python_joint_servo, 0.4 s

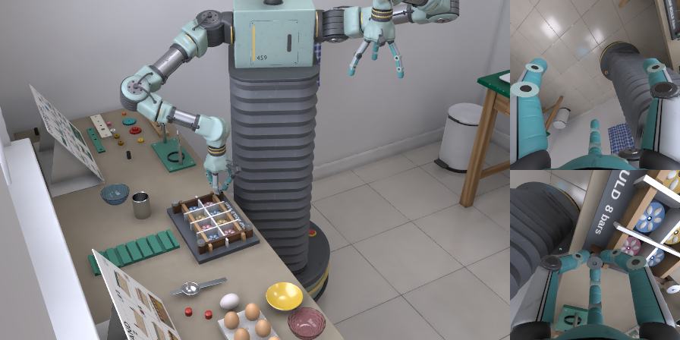R joints 67 45 -108 121 -147 83 -48, 347 -202 61, -1 0 -100, 31 -95 0, 19, tips 0 -18 146, 15 9 146, -15 9 146. L joints 124 59 -89 118 -111 138 -58, 358 290 506, 0 0 -100, 34 -94 0, 142, tips 0 82 147, 71 -41 147, -71 -41 147. Torso joints 477. Base. Camera 1908 -127 1200, -83 3 -56, 4 100 -1
right.servo_j([1.174, 0.790, -1.887, 2.107, -2.564, 1.457, -0.837])
right.gripper.move(0.019)
right.move_thumb(0.000, -0.018, 0.146)
right.move_index(0.015, 0.009, 0.146)
right.move_middle(-0.015, 0.009, 0.146)
left.servo_j([2.168, 1.023, -1.548, 2.060, -1.939, 2.401, -1.008])
left.gripper.move(0.142)
left.move_thumb(0.000, 0.082, 0.147)
left.move_index(0.071, -0.041, 0.147)
left.move_middle(-0.071, -0.041, 0.147)
torso.move(0.477)
base.move(0.000, 0.000, 0.000)

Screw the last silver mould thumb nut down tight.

right.servo_j([0.970, 0.818, -1.616, 2.115, -2.686, 1.653, 0.052])
right.gripper.move(0.005)
right.move_thumb(0.000, -0.009, 0.142)
right.move_index(0.003, 0.003, 0.140)
right.move_middle(-0.005, 0.001, 0.140)
